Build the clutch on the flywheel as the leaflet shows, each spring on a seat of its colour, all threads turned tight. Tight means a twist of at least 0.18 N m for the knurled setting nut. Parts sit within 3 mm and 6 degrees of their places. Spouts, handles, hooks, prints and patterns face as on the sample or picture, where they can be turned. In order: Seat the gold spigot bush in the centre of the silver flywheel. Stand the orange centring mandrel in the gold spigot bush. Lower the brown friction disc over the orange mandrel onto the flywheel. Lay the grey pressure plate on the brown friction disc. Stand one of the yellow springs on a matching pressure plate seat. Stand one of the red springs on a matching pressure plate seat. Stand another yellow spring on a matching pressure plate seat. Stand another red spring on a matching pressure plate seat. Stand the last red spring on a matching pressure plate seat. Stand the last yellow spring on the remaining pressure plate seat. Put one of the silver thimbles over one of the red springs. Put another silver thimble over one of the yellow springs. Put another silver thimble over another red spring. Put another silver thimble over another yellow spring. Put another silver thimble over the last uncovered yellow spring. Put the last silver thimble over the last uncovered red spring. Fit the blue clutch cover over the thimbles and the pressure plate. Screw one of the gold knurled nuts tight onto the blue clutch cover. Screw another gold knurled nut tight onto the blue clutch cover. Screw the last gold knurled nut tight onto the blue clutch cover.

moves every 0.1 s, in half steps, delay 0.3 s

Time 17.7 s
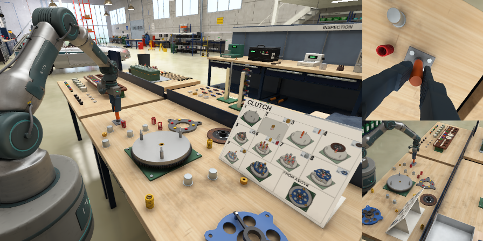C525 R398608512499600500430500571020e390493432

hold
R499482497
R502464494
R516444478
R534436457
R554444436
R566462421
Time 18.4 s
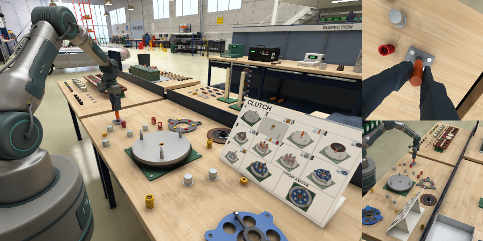C525 R398605512499600500430500571020e390491431

R572476417
R572480415
R572484415
R572486415
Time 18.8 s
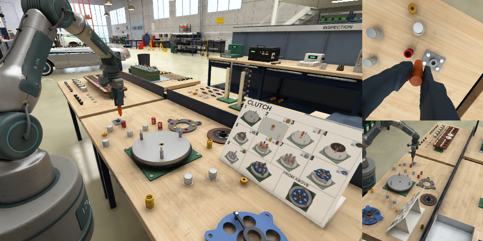C525 R409594501499600501430499571020e394482420

R574488416
R574488416
R575492414
R573494413
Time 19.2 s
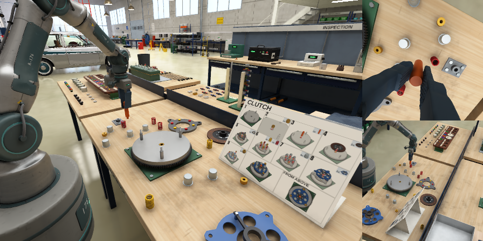C525 R424591484499600501430499571020e399475408

R575494414500500500500
R574496416
R575498414
R572500415
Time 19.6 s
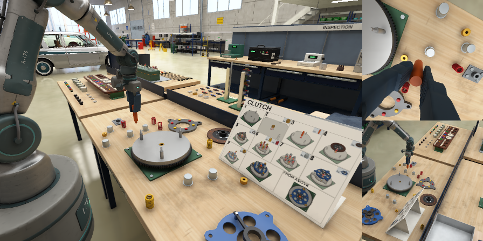C525 R440590466499600501430499571020e404470398

R572502415
R572506415
R572510417
R567516424
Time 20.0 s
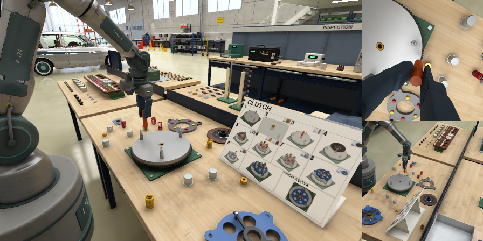C525 R455590449498600501430498571020e408468390

R549520445
R528522468
R509512486
R501504496
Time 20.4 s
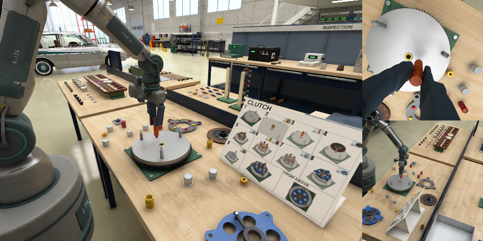C525 R468592434498600501430498571020e414468384

hold
hold
hold
R499504497
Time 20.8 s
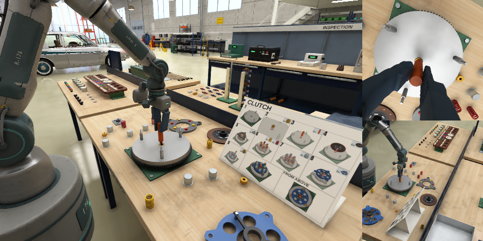C525 R474596428499600501430499571020e417469384

R499510497
R499516497
R499516497
R499514497
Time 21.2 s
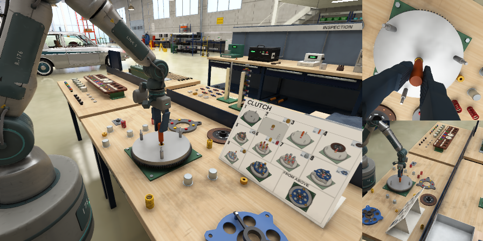C525 R474597428499600501430499571020e417470384

R499510497
hold
R498500499
hold
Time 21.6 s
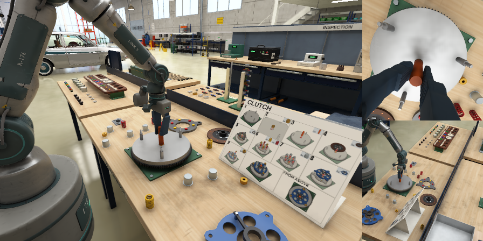C525 R474600428499600501430499571020e419471386

hold
R499500497500500500513
hold
hold
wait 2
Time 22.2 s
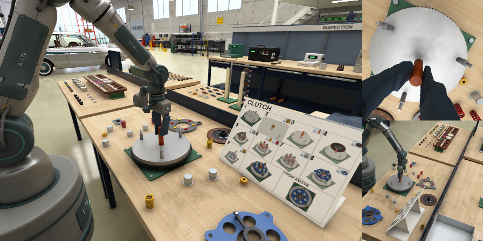C525 R474601428499600500430499571020e420471386

hold
R497496501
R495494502
R495492502
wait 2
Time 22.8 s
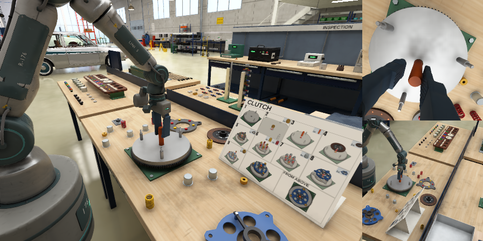C525 R474601429499600500430499571033e420471386

hold
R498486499
R499472497
R499450497
R499436497
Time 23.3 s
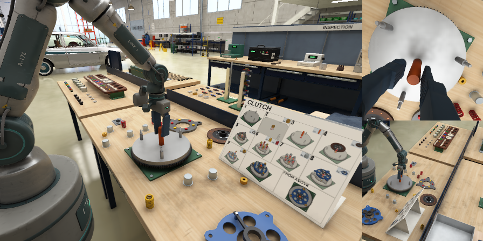C525 R473600429499600500430499571033e419471386

R498442499
R498460499
R499480497
R499492497
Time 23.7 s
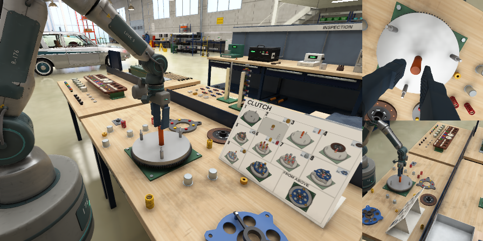C525 R473592429499600501430499571033e415468383

hold
hold
B504502500
B516506500
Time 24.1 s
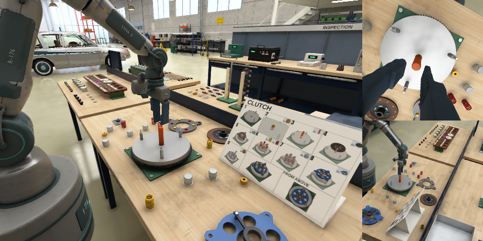C525 R473586429499600500430499571033e413467381

B530512500
B540516500
B540517500
B530513500
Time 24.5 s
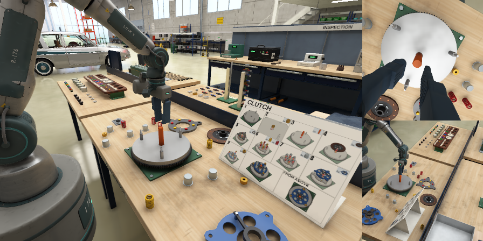C525 R476586431499600501430499571033e415467383

B514506500
hold
hold
hold
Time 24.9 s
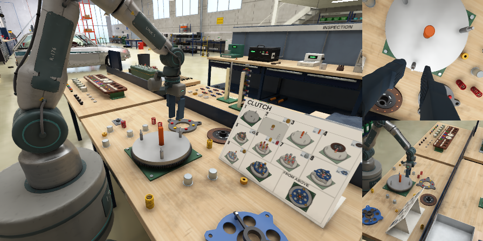C525 R489587443499600500430499571033e427467394

hold
hold
hold
hold
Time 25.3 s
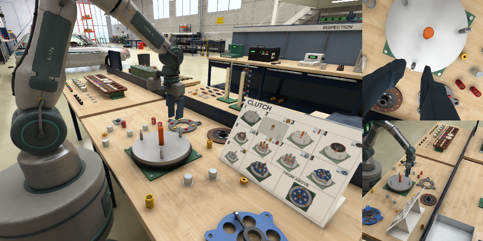C525 R488586442499600500430499571033e428467394

R509490503500500500518
R524484511
R551492522502500501500
R575508533
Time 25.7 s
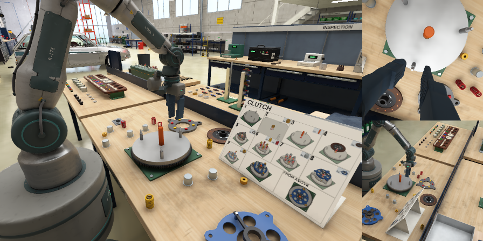C525 R488586442499600500430499571033e428467394

R590522538
R594530542502500501500
R592534541
R590536540
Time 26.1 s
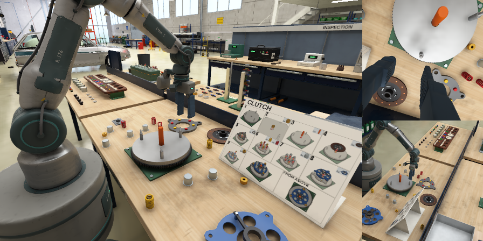C525 R501586448498600501430498571051e435471398

R588538540503500499500
R590542540504500499500
R588546540
R587548537
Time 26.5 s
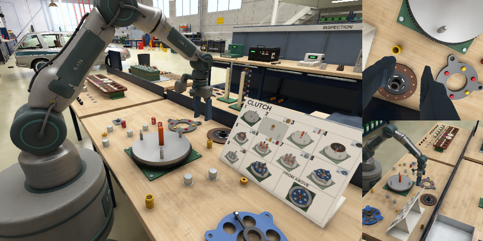C525 R520594457497600501430497571051e451483407

R583548536503500499500
R575550533
R553542523503500499500
R530532513
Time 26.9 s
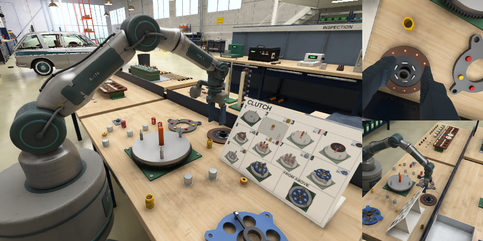C525 R538604465496600503430495571051e465500414

R511512504
hold
hold
hold
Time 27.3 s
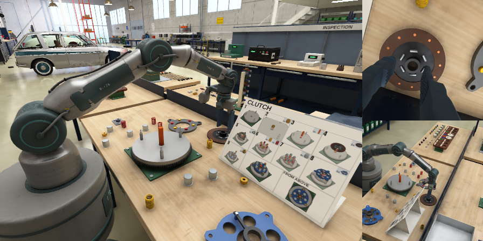C525 R548613470496600504430495571051e474517419

R499506497
R501516498
R498530499
R498536499
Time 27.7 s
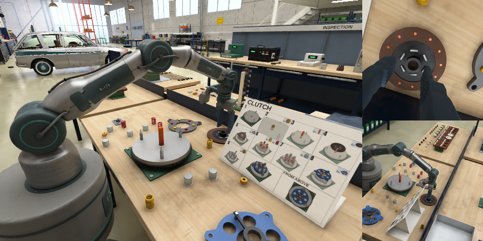C525 R549613470497600504430495571051e474518419

R498534499
R499522497
R499508497
R499502496
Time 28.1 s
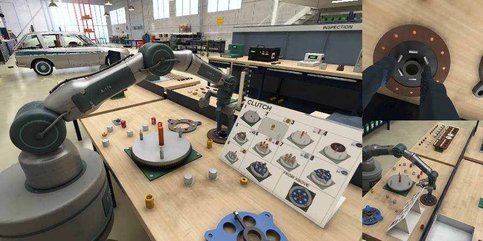C525 R549620470496600504430495571051e476521420

hold
R499498497502500501460
R499496497502500501460
R499496497500500500460
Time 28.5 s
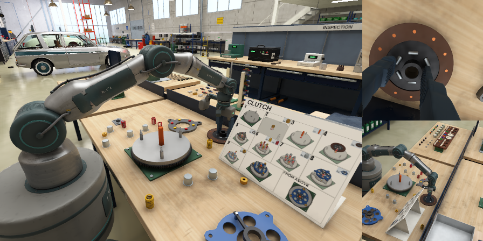C525 R549622470497600504430495571051e476522420

R499496497500500500465
R498496499
hold
hold
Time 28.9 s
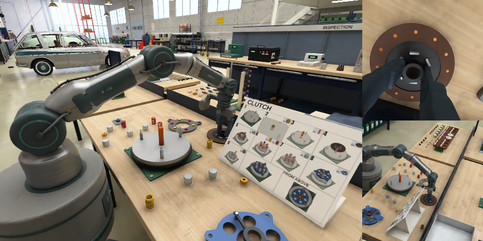C525 R549622470496600504430494571035e476522420

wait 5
R497494497
hold
hold
hold
R495480496
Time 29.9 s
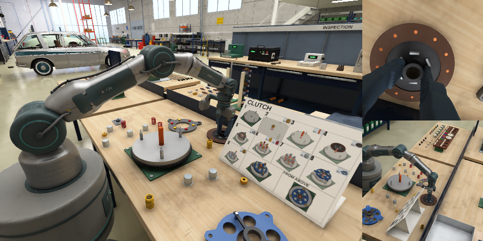C525 R549622470496600504430494571035e476522420

R486462491
R463440478500498500500
R440428466500494500500
R422422457500494500500
R414428455500494500500
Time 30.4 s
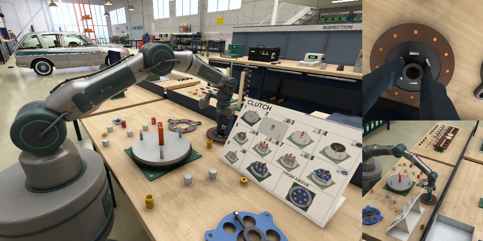C525 R548619469496600505430494571035e475519419

R412436454497494501500
R411438452497494501500
R409440451499494502500
R408442448499494502500
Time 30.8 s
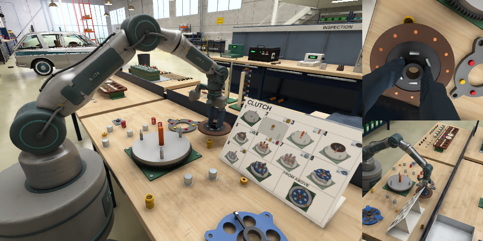C525 R534605462497600505427494568035e464498412

R408448448499492502500
R405450450499492502500
R404454449499494502500
R402456446499494502500
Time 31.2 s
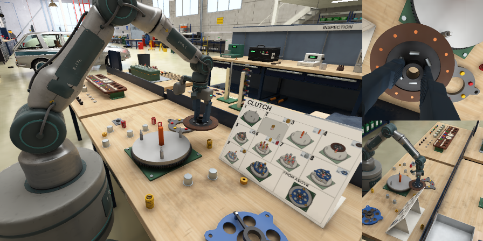C525 R515593452497600505424495565035e449480404

R402462446499492502500
R402470446497492501500
R404488449497492501500
R410508453499494502500
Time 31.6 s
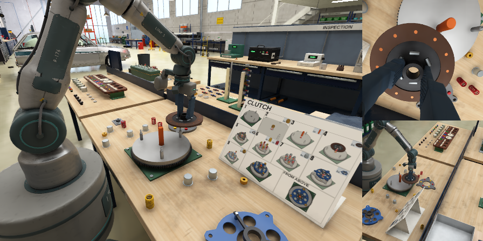C525 R495585441496600505421494561035e432468393

R439524468
R472530484499498502500
R493520495
R497506497
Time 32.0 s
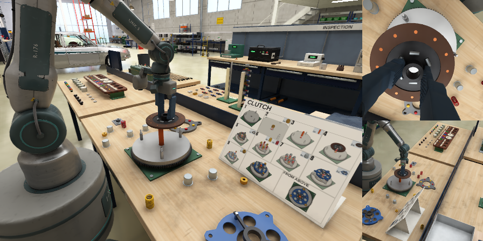C525 R478582432496600504418495557035e416462384

hold
hold
R500506500
R500518500
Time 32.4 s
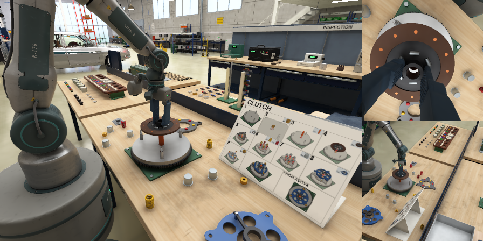C525 R472587429495600504418494556035e416462384

R499532497
R499542497
R498552499
R498558499
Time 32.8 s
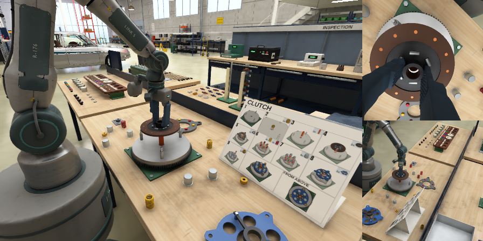C525 R472589429495600504418494556035e417462385

R498558499
R497554497
R497538497
R499522497
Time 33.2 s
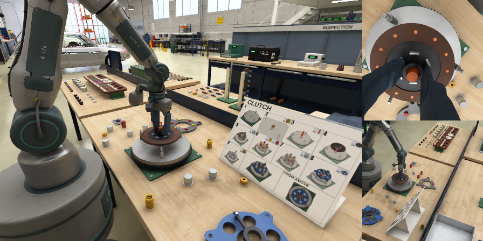C525 R472600429495600504417494556035e424465390

hold
hold
R498496499
hold
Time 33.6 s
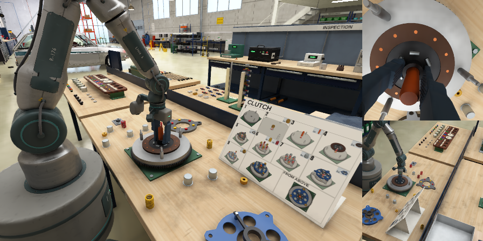C525 R472609429495600504418494556035e430468394

hold
hold
hold
R498498499
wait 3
R499498497500500500511
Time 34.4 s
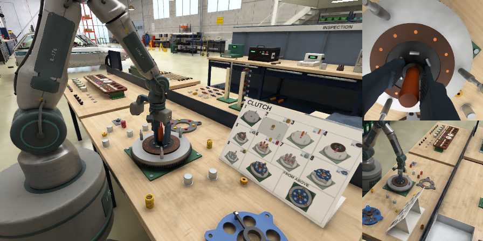C525 R472610429495600504418494556035e430468394

hold
hold
hold
hold
hold
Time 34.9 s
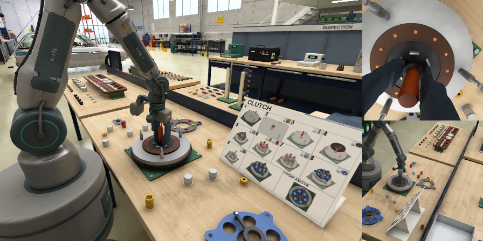C525 R472610429496600503418494556036e430468394

R498496499
R496492501
R496480501
R498464499
R498436499
R500416500
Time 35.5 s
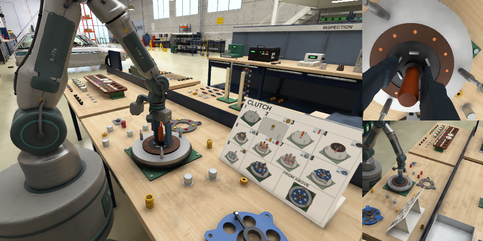C525 R472609429495600503418494556047e430468394

R509412516
R520428533500502500500
R536464559500504500500
R547498578499506502500
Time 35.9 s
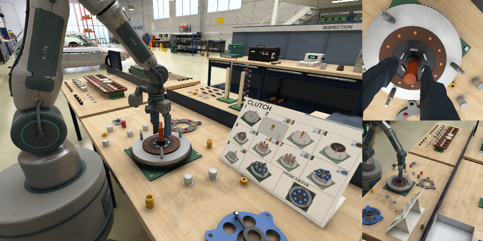C525 R472598430496600504418494556047e422464389

R551522590501506503500
R552528588502506501506
R550530586502506501500
R550532586502506501500
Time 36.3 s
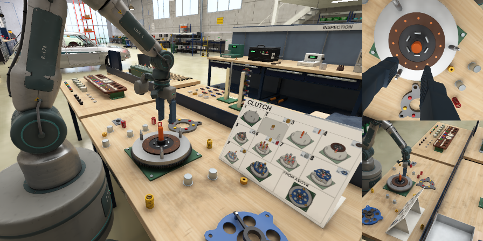C525 R478589441495600504419494558047e424465392

R550534586502506501500
R549536583504506499500
R550540581504506499500
R548542581503506499500
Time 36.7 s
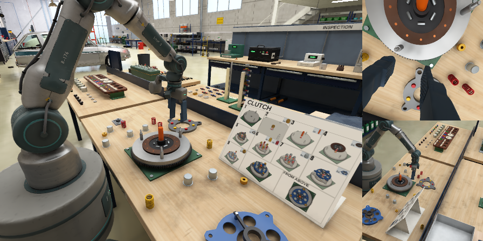C525 R488595457494600504421493562053e437475406

R547546578503506499500
R541546570503506499500
R530540547
R516528527503502499500
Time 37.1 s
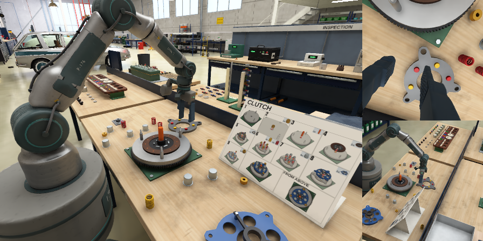C525 R500604477493600505425492565053e447487419

R505514510
hold
hold
hold
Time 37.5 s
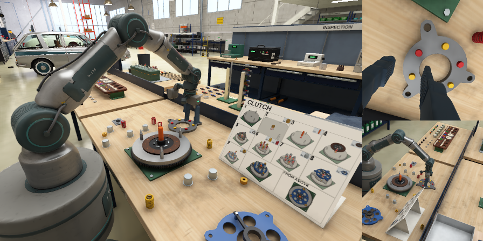C525 R506613488493600505426492567053e453499427

R499506497
R499518497
R499536497
R499548497
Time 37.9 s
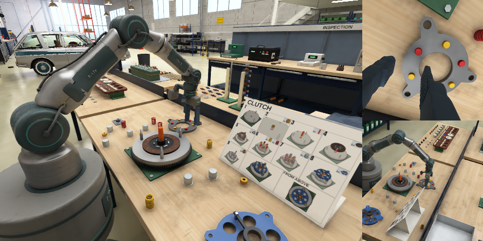C525 R507614489494600506427491567053e454499427

R498542499
R498528499502500501500
R499510497
R499502496
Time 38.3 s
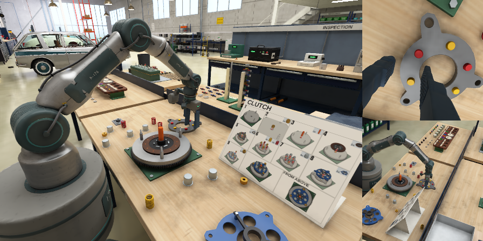C525 R507621489494600506427491567053e455503429

hold
hold
R499498497500500500460
R499498497500500500460
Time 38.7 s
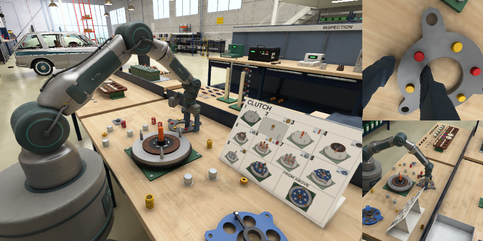C525 R507625489494600507427491567053e456504430

R499498497500500500460
R499498497500500500460
R498498499500500500490
R498498499500502500490
R498498499502502501490
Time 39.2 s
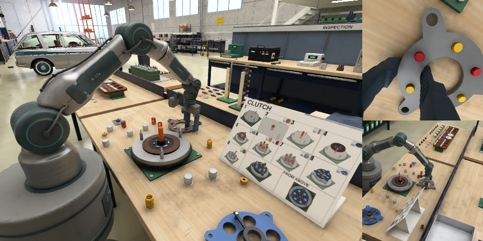C525 R507625488494600506426491567044e456505430

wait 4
R498482499
R499462497
R496424492
R493392483502498501500
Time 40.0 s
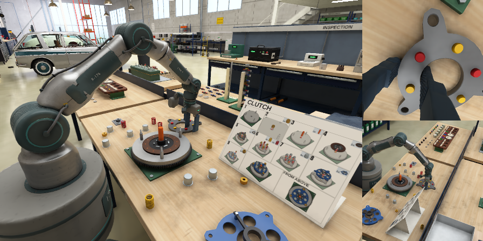C525 R507625488494600506426491566044e456505430

R487382464502494501500
R484382448502490501500
R479400429499488502460
R474426423499488502466
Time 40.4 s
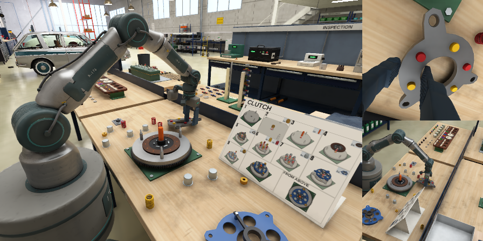C525 R506612487494600506426492567043e453498426

R481462445497490501500
hold
hold
hold
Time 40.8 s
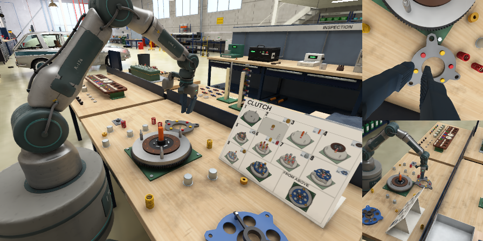C525 R502595475494600507422491562018e445483414

R498498495499500502500
hold
hold
R499502504500502500540
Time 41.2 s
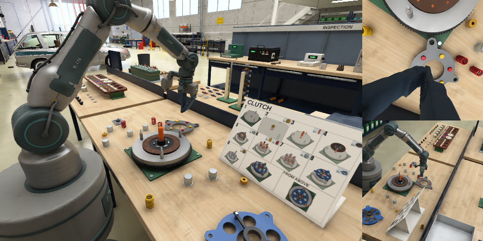C525 R501593472494600506421491560000e444482413

R500510513497506501540
R501534526497510501540
R503558533496514501534
R503572535495516502500
